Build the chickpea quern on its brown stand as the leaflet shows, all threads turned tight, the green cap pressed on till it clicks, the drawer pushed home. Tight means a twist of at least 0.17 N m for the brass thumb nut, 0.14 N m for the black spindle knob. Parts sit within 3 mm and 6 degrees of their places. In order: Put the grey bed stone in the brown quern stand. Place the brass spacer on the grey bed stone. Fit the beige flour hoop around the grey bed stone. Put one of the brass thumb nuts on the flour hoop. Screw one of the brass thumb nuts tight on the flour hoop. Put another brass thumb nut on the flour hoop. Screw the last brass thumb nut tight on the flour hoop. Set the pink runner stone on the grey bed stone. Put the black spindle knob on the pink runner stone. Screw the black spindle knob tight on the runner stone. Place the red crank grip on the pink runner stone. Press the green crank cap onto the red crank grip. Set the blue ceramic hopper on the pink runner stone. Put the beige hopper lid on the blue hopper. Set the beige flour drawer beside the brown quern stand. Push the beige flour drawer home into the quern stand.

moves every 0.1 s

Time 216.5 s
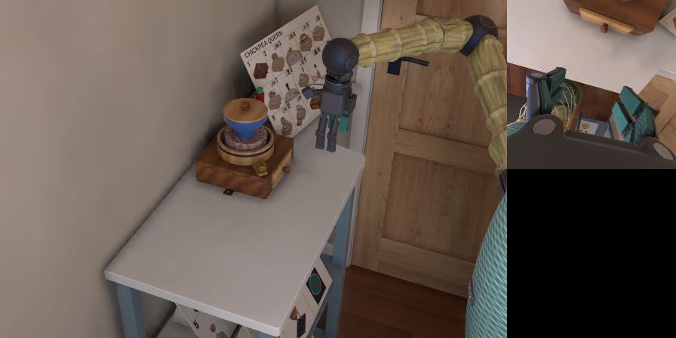C537 R552746611498600500540501592090e654705674

R506466497e499490497
R503481498
R501494499
hold
hold
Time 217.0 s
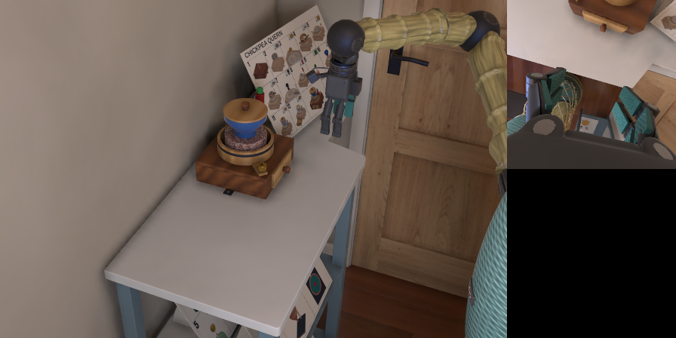C537 R554734610499600499540501592090e654702673

hold
hold
hold
hold
hold
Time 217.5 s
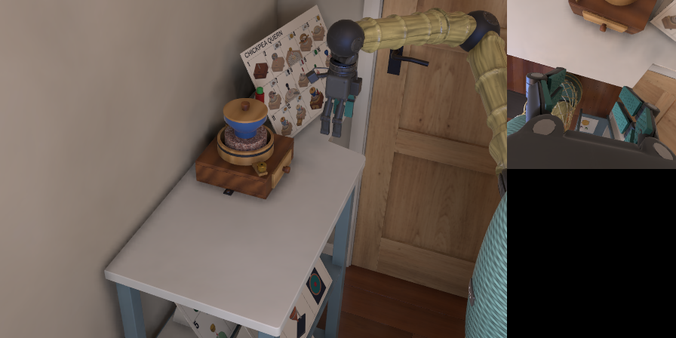C537 R554734610499600499540501592090e654702673

done
